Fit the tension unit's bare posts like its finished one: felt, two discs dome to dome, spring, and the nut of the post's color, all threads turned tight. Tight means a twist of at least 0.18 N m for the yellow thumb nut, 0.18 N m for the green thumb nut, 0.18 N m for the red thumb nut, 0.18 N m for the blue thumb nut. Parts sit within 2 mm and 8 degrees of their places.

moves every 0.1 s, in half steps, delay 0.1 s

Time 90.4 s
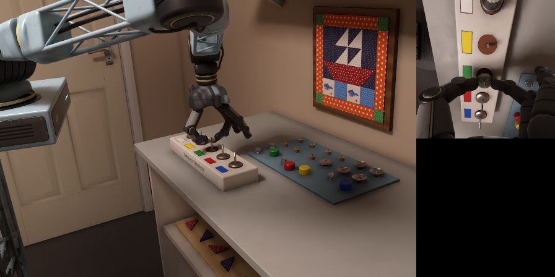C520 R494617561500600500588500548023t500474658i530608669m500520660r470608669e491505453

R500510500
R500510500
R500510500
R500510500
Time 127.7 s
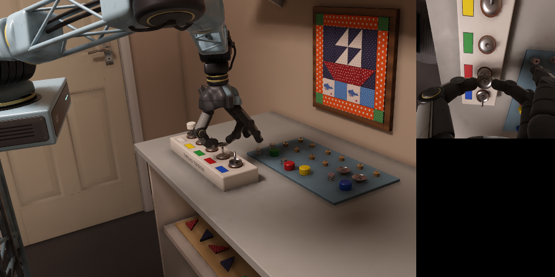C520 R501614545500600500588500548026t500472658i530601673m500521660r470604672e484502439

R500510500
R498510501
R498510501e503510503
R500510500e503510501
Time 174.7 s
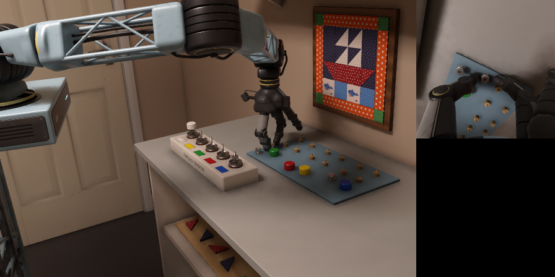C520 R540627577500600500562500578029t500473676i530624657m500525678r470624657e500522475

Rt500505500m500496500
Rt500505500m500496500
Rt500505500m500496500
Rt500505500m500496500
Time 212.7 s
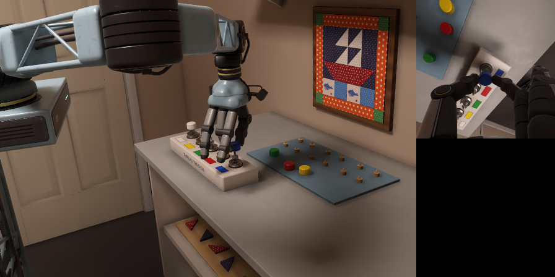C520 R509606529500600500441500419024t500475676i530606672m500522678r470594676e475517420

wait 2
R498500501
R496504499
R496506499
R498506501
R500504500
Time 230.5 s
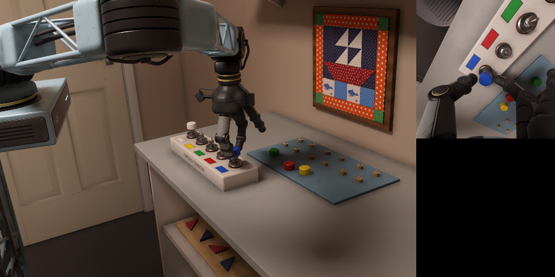C520 R509610528500600500535500594035t500470676i530624657m500528678r470625657e475513421

R500500500500418500500e503510501
R499500498500418500500e499506498
R499500498500418500500e500506500
R500500500500418500500e499504498
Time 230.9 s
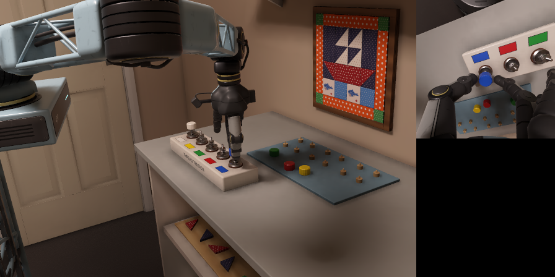C520 R508610528500600500475500597035t500470676i530624657m500528678r470625657e475515421

R502500499500418500500e501502502
R502502499497418499500e502506499
R500500500499418498500
R500500500500418500500e499502498
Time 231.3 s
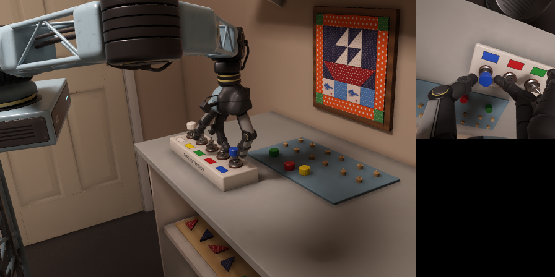C520 R509610528500600500424500565035t500470676i530624657m500528678r470625657e475515421

R499500498500418500500e499508498
R500500500500418500500e500506500
R500500500500418500500e500502500
R500500500500418500500e500504500
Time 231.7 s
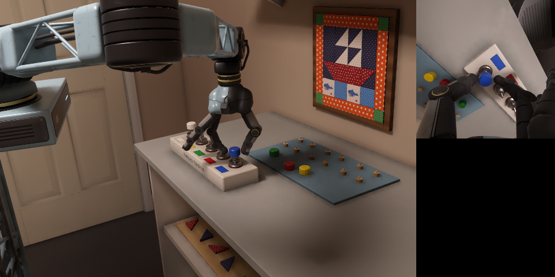C520 R509610528500600500401500510035t500470676i530624657m500528678r470625657e475516420

R500500500499418498500e500504500
R500500500499418498500e500504500
R500500500500418500500e503508503
R500500500500418500500e503508501
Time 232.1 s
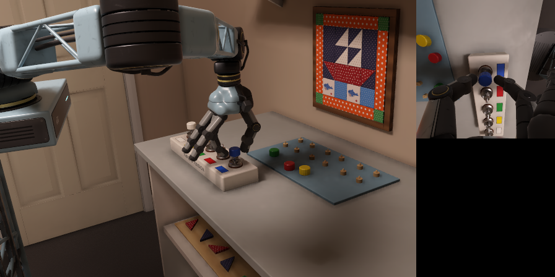C520 R509610528500600500413500452035t500470676i530624657m500528678r470625657e475517420

R500500500500418500500e501502502
R500500500500424500500e501504504
R501498502500452500500
hold
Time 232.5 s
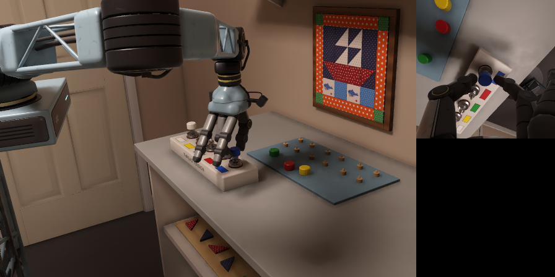C520 R509610528500600500447500415035t500470676i530624657m500528678r470625657e475518420

hold
hold
R500500500500504500500t500504500m500496500
R500500500500506500500t500505500m500494500
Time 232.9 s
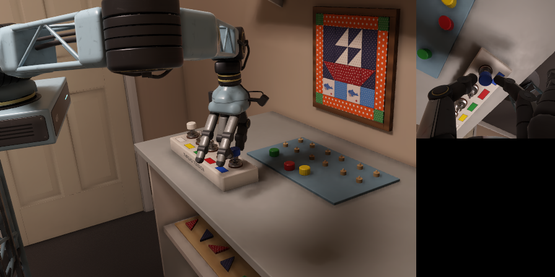C520 R509610528500600500447500415034t500470676i530624657m500528678r470625657e475518420

R500500500500512500500t500505500
R500500500500520500500t500505500m500494500
R500500500500538500500t500501499m500498499e500500500
R499500498500556500500t500504498i500498502m500493497r500499501e501504502
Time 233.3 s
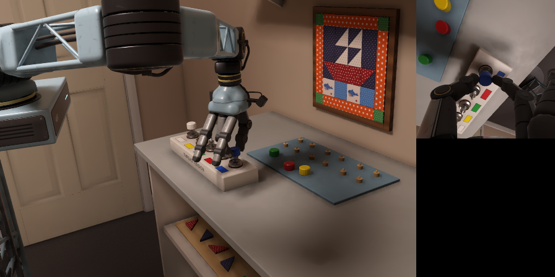C520 R509610528500600500434500425026t500474676i530624657m500524679r470625657e475517420

R499500498500570500500t500508497i500495505m500487495r500495504
R500500500500578500500t500511497i500493506m500485495r500492507e501498502
R500498500500580500500i500492506r500492506
R500498500500580500500i500492506r500492506e501500502
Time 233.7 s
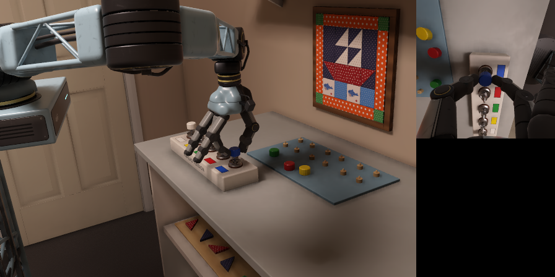C520 R509610528500600500405500470024t500475676i530618663m500522678r470618663e475517420

R499498498500580500500i500492506r500492506
R499500498500580500500t500509497i500492505m500485495r500492505e501500502
R499500498500580500500i500492505r500492505
R498500501500580500500i500492505r500492505e501500502
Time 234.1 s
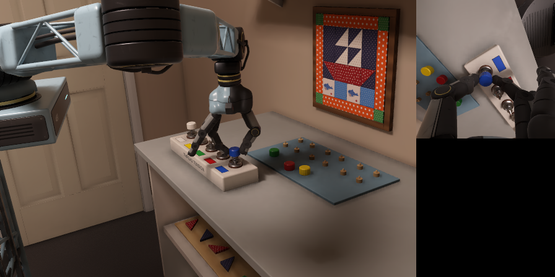C520 R509610528500600500404500528024t500475676i530608669m500523678r470608669e475516421

R497498499500580500500i500492505r500492505
R499498498500580500500i500492505r500492504e497494499
R499500498500580500500e501500502
R500498500500580500500
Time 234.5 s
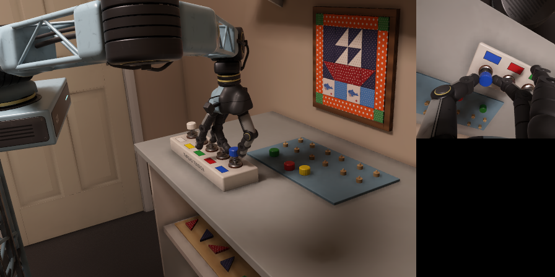C520 R509610528500600500436500577024t500475676i530600674m500523678r470599674e475516421

R500498500500580500500i500498501r500496502e500494500
R497498499500582500500
R499498498500582500500e501498502
R500500500500580500500
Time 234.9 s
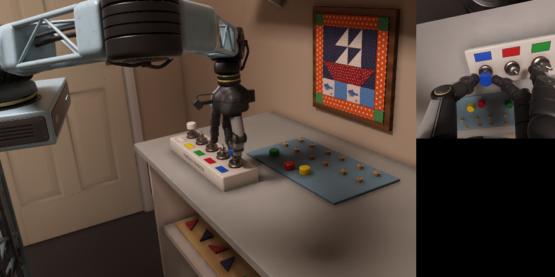C520 R509610528500600500491500600024t500475676i530598675m500523678r470596676e475514421

R500500500500580500500e500496500
R498498501500580500500
R498498501500580500500e500498500
R500498500500580500500
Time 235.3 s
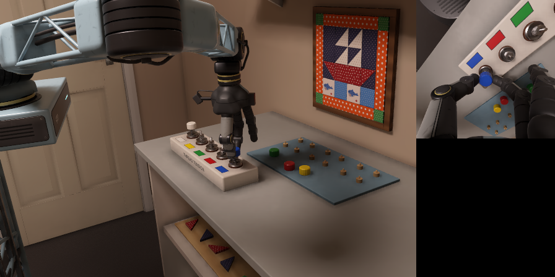C520 R509610528500600500548500588024t500475676i530598675m500523678r470595676e475513422

R500500500500580500500e500498500
R500498500500580500500
R500498500500580500500e499498498
R500500500500580500500
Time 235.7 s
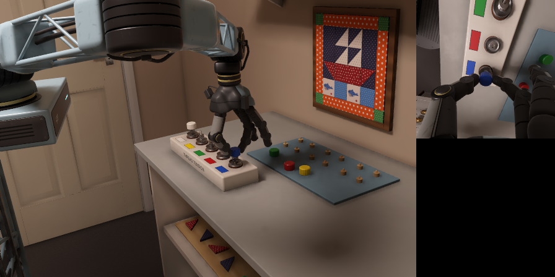C520 R509610528500600500588500547024t500475676i530598675m500523678r470595676e475512422

R500498500500580500500e497492499
R500498500500580500500e497492499
R500498500500580500500e500496500
R500498500500582500500
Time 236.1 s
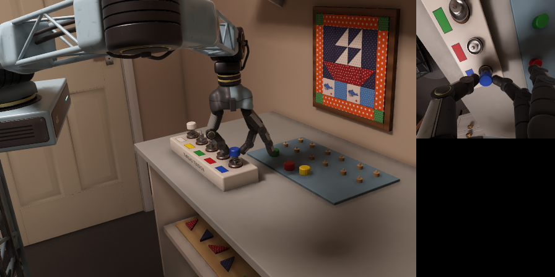C520 R509610528500600500599500490024t500475676i530598675m500523678r470595676e475511422

R500498500500582500500e498488501
R500498500502580499500e497496499
R500498500502580499500
R500498500500580500500e501494502
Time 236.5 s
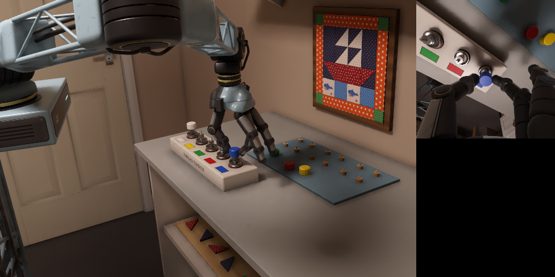C520 R509610528500600500576500435024t500475676i530598675m500523678r470595676e475508423

R500498500500580500500
R499498498500580500500e498492501
R499498498500580500500
R500498500500576500500e499490503
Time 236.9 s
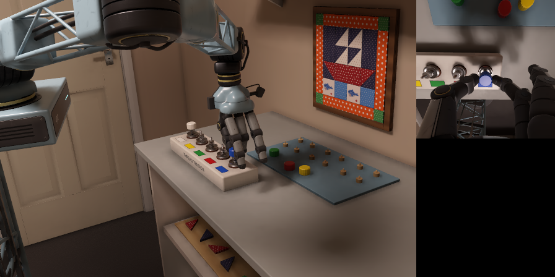C520 R509610528500600500527500404024t500475676i530598675m500522678r470595676e475507423

R500498500500548500500
R500498500500518500500
hold
hold
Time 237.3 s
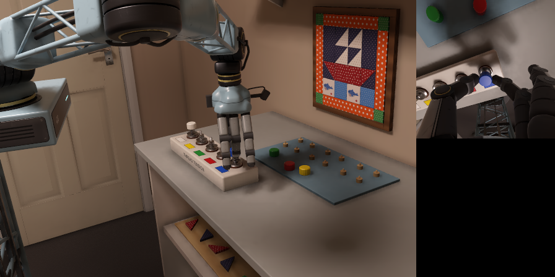C520 R509610528500600500506500400024t500475676i530598675m500522678r470595676e475506424

hold
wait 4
R498496501500496500500t500505499m500492498
R498496501500490500500t500499500m500499500
R500498500500476500500m500501500e501508496
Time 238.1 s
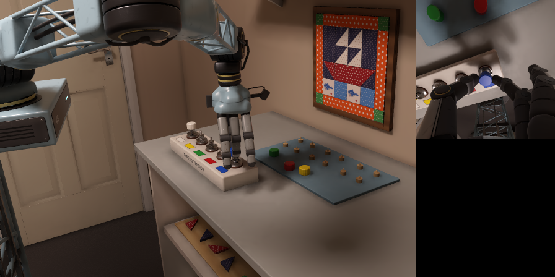C520 R509610528500600500510500400025t500474676i530598675m500523679r470595676e475506424

R500498500500458500500
R500500500500440500500t500499500m500501500e499506496
R498500501500426500500t500499500m500501500e499510496
R498500501500418500500t500496500m500504500e500514494
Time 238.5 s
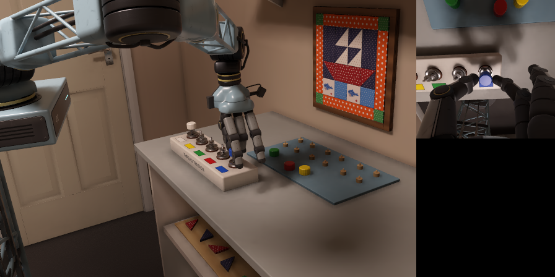C520 R509610528500600500548500413029t500473676i530598675m500525679r470595676e475508423

R500498500500416500500m500504499
R500500500500418500500i500506497r500507497e499508498
R498500501500418500500t500499500i500515491r500517491e499512498
R500500500500418500500i500520487m500501500r500517490e499510498
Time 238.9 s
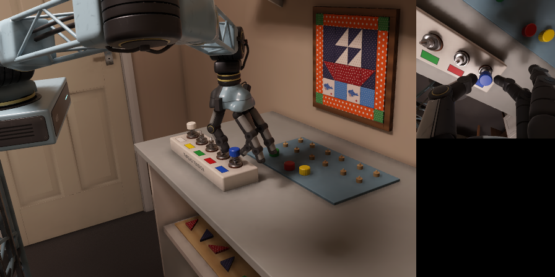C520 R509610528500600500590500456036t500469676i530603673m500529678r470602674e475509422

R500498500500418500500i500518487m500499500r500515490e503510501
R498500501500418500500i500513490m500499500r500511491
R498500501500418500500i500508493r500512490e500506500
R500500500498418501500i500505496e502512499
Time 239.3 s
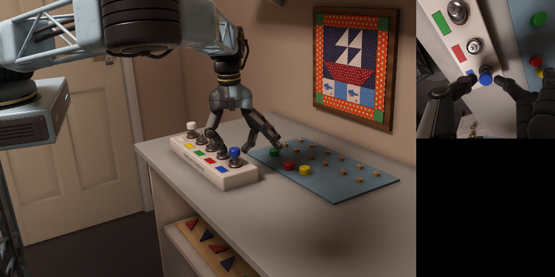C520 R509610528500600500599500515035t500469676i530622659m500528678r470618662e475511422

R500500500498418501500r500506495
R500500500500418500500r500503498e499504496
R498500501500418500500e498508494
R499500498500418500500e498508494
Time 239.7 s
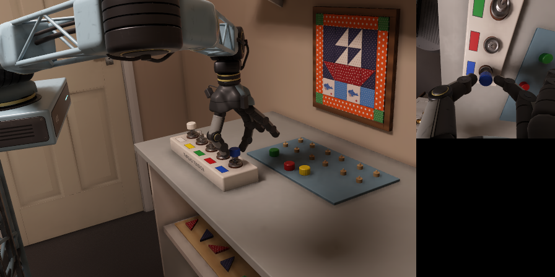C520 R509610528500600500572500569035t500469676i530625657m500528678r470625657e475513422

R500498500500418500500e499504496
R500500500500418500500e499506498
R500500500500418500500e503510501
R500500500500418500500
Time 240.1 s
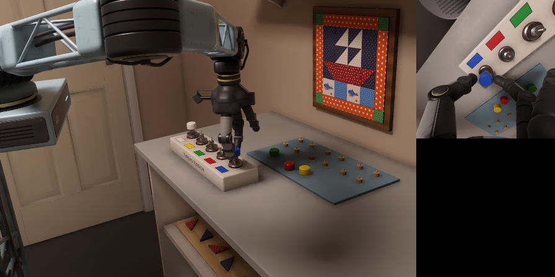C520 R509610528500600500520500598035t500469676i530624657m500528678r470625657e475514421

R500500500499418498500e499502498
R500500500499418498500e499508498
R500500500500418500500e499508498
R501500497498418501500e499502498
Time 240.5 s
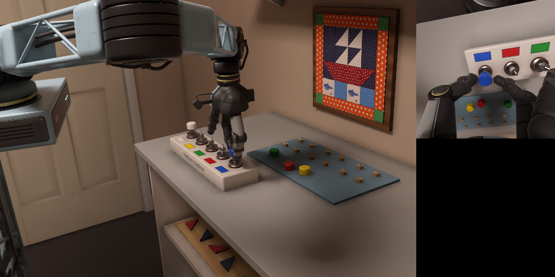C520 R509610528500600500461500592035t500469676i530624657m500528678r470625657e475515421

R499500498498418501500e499504498
R500498500500418500500e499504498
R500500500500418500500e502508499
R502500499500418500500
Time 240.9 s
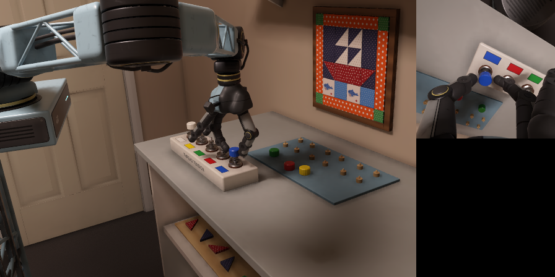C520 R509610528500600500419500559035t500469676i530624657m500528678r470625657e475516420

R500500500500418500500e500504500
R500500500500418500500e500506500
R500500500500418500500e499504498
R500500500499418498500e499502498
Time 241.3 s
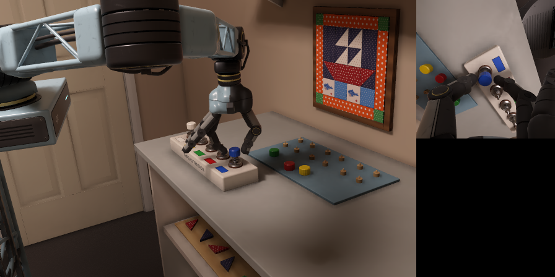C520 R509610528500600500400500495035t500469676i530624657m500528678r470625657e475517420

R500500500499418498500e499504498
R501500502500418500500e499504498
R501500502500418500500e499502498
R500500500500418500500e500502500
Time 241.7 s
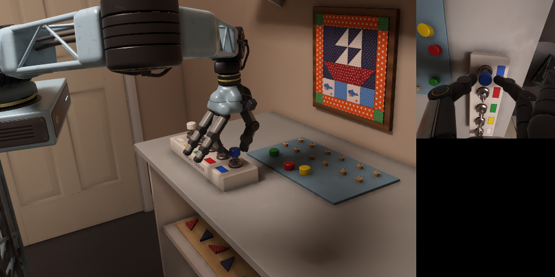C520 R509610528500600500421500439035t500469676i530624657m500528678r470625657e475518420

R500498500500424500500e500502500
R500500500500452500500
hold
hold
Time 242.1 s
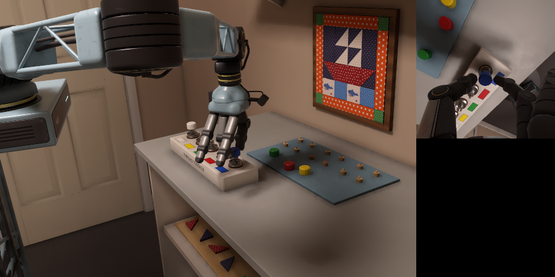C520 R509610528500600500448500414035t500469676i530624657m500528678r470625657e475518420

hold
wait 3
R500502500
hold
hold
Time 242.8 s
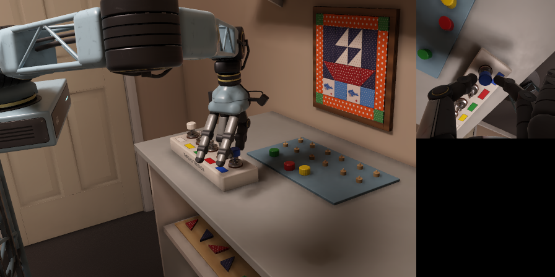C520 R509610528500600500448500415035t500469676i530624657m500528678r470625657e475518420

hold
R500500500500502500500t500504500m500497500
R500500500500506500500t500506500m500495500
R500500500500512500500e503506501
R500498500500520500500t500506500m500495500
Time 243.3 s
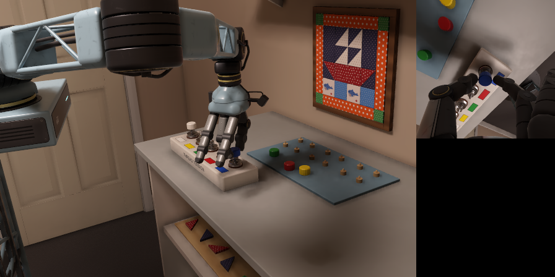C520 R509610528500600500446500416031t500472676i530624657m500526678r470625657e475518420

R500500500500538500500t500500499m500499500
R499500498500556500500t500504498m500495498e499496503
R499500498500570500500t500508497i500496503m500489496r500496504e498498501
R499500498500578500500t500511497i500491507m500486495r500492506e501502502
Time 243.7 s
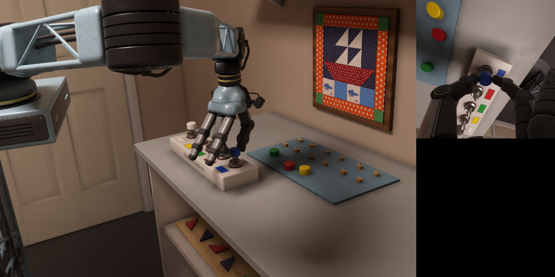C520 R509610528500600500422500438026t500474676i530624657m500523678r470624657e475518420

R500498500500580500500i500492507r500492507
R500498500500580500500i500492506r500490508e501496502
R498498501500580500500i500492506m500487496r500494504e500500500
R497498499500580500500i500492506r500495504
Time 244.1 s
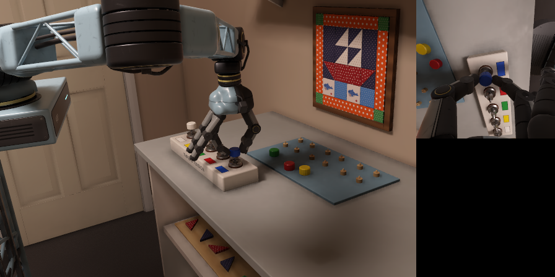C520 R509610528500600500400500492024t500475676i530615665m500522677r470613666e475517420

R499498498500580500500i500492505r500496502e501498502
R498498501500580500500i500492505m500486495r500495503
R500500500500580500500i500497502e500498500
R498498501500580500500i500496502r500494504
